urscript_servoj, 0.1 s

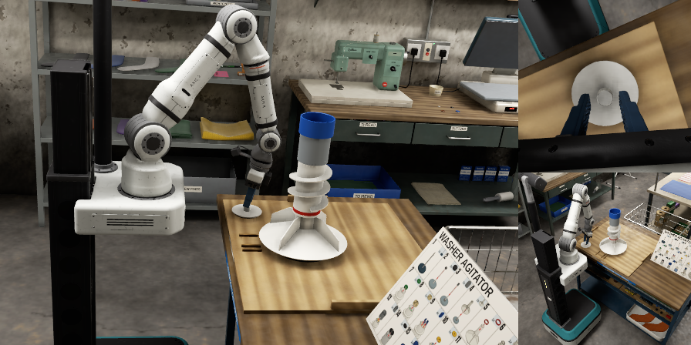R joints -16 32 132 16 26 19, 381 120 56, -20 7 -98, 30 95 0, 36. Torso joints 513. Base. Camera 88 -1752 917, 16 91 -37, 99 -13 9
servoj([-0.2816, 0.5632, 2.3117, 0.2727, 0.4542, 0.3338])
rq_move(172)
set_torso([0.513])
set_base([0.000, 0.000, 0.0000])

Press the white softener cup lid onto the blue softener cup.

servoj([-0.2818, 0.6037, 2.3083, 0.2953, 0.4170, 0.3090])
